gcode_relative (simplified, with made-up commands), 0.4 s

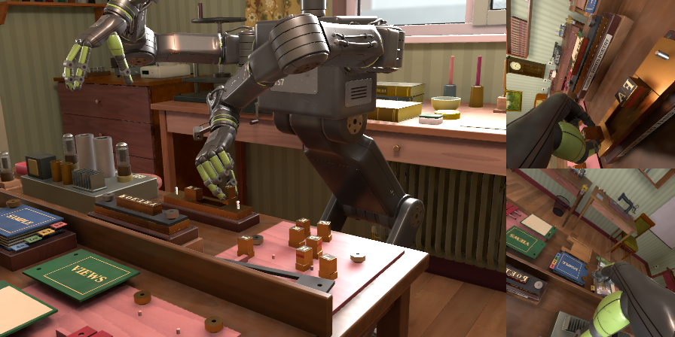R 562 -105 289, 0 0 -100, 100 0 0, 96, tips 15 -12 123, 21 106 124, 4 106 125, -13 107 122, -28 104 102. L 415 104 58, -5 52 -85, -98 -17 -5, 8, tips 13 -31 125, 16 -63 126, 6 -45 63, -10 -43 56, -22 -41 51. Base. Camera 1055 902 375, -65 -72 -25, -74 67 -3

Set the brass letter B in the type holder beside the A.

T2 G91 G1 X0.1 Y0.3 Z-6.0 A0.0 B0.0 C0.0 S0.0
